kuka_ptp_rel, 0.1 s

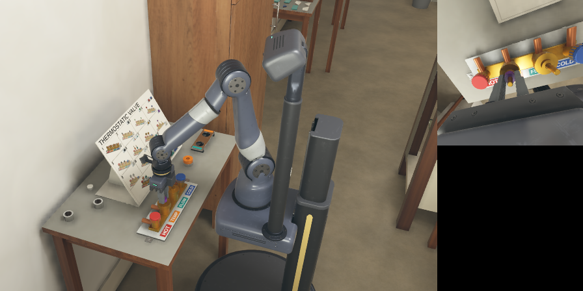R joints -33 21 108 0 51 33, 349 190 90, 0 0 -100, -1 -100 0, 22. Torso joints 485. Base. Camera -205 1280 1218, 25 -77 -59, -95 -32 3

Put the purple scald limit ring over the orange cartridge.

PTP_REL {A1 0.04, A2 0.14, A3 -0.08, A4 -0.03, A5 -0.04, A6 -0.02}
GRIP(53.7)
